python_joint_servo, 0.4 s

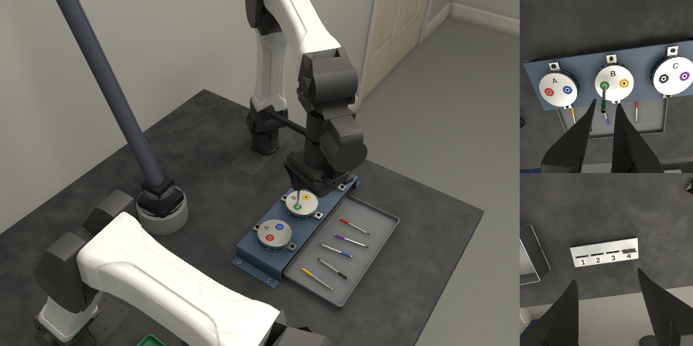R joints 0 28 71 84 89 0, 399 -294 118, -4 2 -100, 0 100 2, 75. L joints 40 4 100 76 90 17, 243 128 123, 0 -1 -100, 39 92 -1, 26. Camera 529 -473 780, -38 61 -69, 85 53 0
right.servo_j([0.005, 0.483, 1.246, 1.458, 1.546, 0.008])
right.gripper.move(0.075)
left.servo_j([0.699, 0.072, 1.741, 1.321, 1.565, 0.301])
left.gripper.move(0.026)

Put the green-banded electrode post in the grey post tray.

left.servo_j([0.819, 0.077, 1.735, 1.324, 1.565, -0.395])
